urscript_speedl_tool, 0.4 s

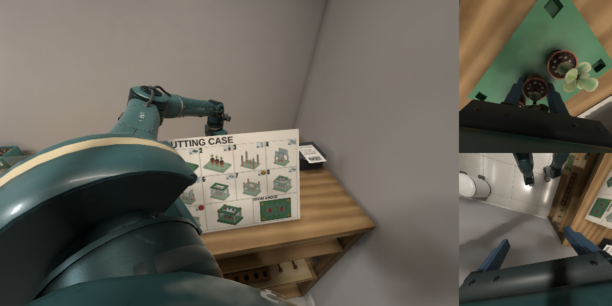R 315 159 -4, 0 100 0, -61 0 80, 110. L -58 499 648, 1 100 0, 63 0 -77, 44. Base. Head 53 38. Camera 542, 0 62 78, 100 0 0

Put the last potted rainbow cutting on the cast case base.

speedl(in_tool([0.000, 0.000, 0.000, 0.00, 0.00, 0.00]), a=5) # right
rq_move(0) # right
speedl(in_tool([0.001, 0.001, 0.001, 0.00, 0.00, 0.00]), a=5) # left
rq_move(116) # left
set_base([0.000, 0.000, 0.000])
set_head([0.00, 0.00])
